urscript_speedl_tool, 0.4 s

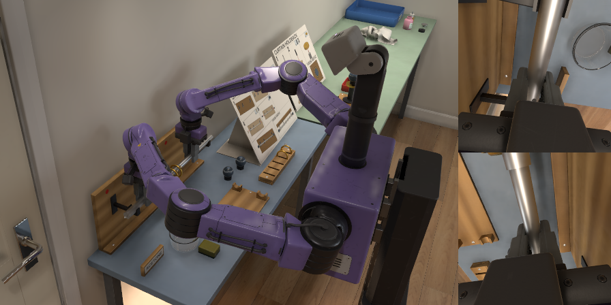R -90 928 1359, 0 100 0, -89 0 46, 17. L -213 922 1121, 0 100 0, 89 0 -46, 21. Base. Camera 1073, 2 55 83, 100 -4 0

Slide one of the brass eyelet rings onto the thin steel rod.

speedl(in_tool([0.001, -0.001, 0.002, 0.00, -0.01, 0.00]), a=5) # right
rq_move(147) # right
speedl(in_tool([0.000, -0.001, 0.002, 0.00, 0.00, 0.00]), a=5) # left
rq_move(133) # left
set_base([0.000, 0.000, 0.000])
